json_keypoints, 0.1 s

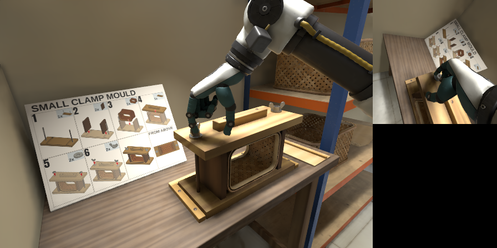R 568 -215 218, 0 0 -100, 98 20 0, 36, tips 15 11 124, 15 79 126, 7 44 74, -10 41 66, -22 39 59. Base. Camera 415 145 379, 47 -81 -36, -87 -48 -6
{"arm": {"points": [569.0, -215.2, 337.6, 541.0, -220.8, 217.7, 595.8, -209.3, 217.5], "thumb": [15.2, 10.6, 124.0], "index": [14.7, 79.2, 125.9], "middle": [6.5, 43.8, 74.0], "ring": [-10.0, 40.7, 65.6], "little": [-21.6, 39.4, 59.2]}, "base": [0.0, 0.0, 0.000]}

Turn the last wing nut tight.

{"arm": {"points": [588.2, -217.5, 336.9, 559.8, -223.1, 217.0, 615.6, -211.3, 216.8], "thumb": [15.1, 10.7, 124.0], "index": [15.1, 81.2, 126.1], "middle": [6.5, 43.8, 74.1], "little": [-20.7, 39.4, 58.8]}, "base": [0.1, 0.1, 0.000]}
